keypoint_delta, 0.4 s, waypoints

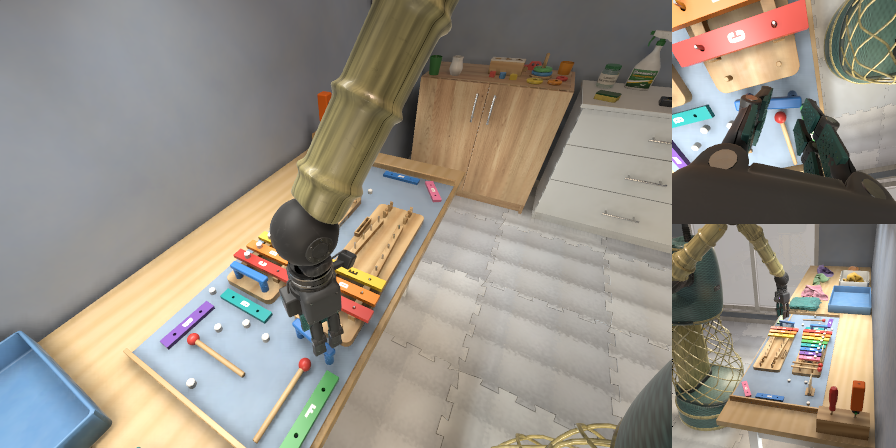R -49 484 291, 1 100 0, 46 0 -89, 40. Base. Camera 581, -3 64 77, 100 5 0

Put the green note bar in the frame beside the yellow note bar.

R483524406474500482527499519 B500500500
